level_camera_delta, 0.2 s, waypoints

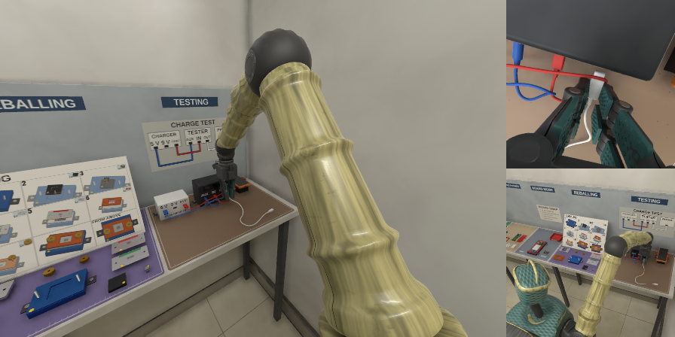R -117 418 761, 0 100 0, 81 0 59, 15. Base. Camera 475, 0 36 93, 100 0 0

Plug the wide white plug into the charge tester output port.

R503500498499500500485 B500500501
